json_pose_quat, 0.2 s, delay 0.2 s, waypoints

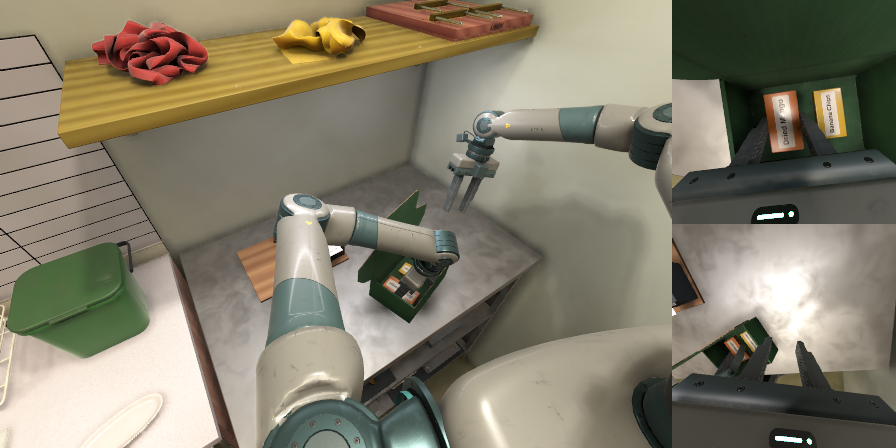R 694 -236 180, -17 20 -97, -2 -98 -20, 44. L 527 -31 20, 21 18 -96, 64 -77 0, 57. Base. Camera 50 233 809, 71 -10 -70, -15 -99 -1
{"right": {"position": [0.694, -0.236, 0.180], "rotation": [0.100, -0.991, 0.000, 0.084], "gripper": 0.044}, "left": {"position": [0.527, -0.031, 0.020], "rotation": [0.049, -0.931, -0.338, -0.130], "gripper": 0.057}, "base": [0.000, 0.000, 0.000]}

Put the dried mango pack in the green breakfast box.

{"right": {"position": [0.694, -0.235, 0.180], "rotation": [0.100, -0.991, 0.001, 0.084]}, "left": {"gripper": 0.070}}
